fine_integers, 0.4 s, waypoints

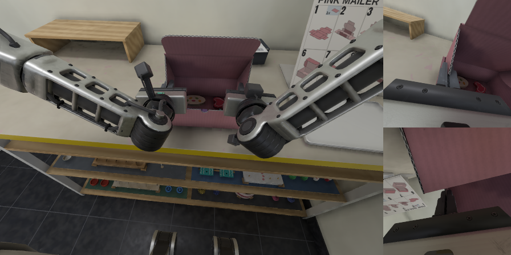R 494 -104 110, 98 -3 -21, 4 100 4, 2. L 492 103 110, 98 4 -21, 5 -100 3, 2. Base. Head 5 50. Camera 117 7 374, 64 6 -77, 9 -100 0
49397,-10436,11045,616,17821,35,205,49177,10337,11036,-24342,-938,-19728,205,0,0,0,877,8719

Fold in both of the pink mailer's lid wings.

49503,-10429,11033,560,17818,-47,1605,49150,10264,11056,-24394,-873,-19727,0,16,1,1,903,8696
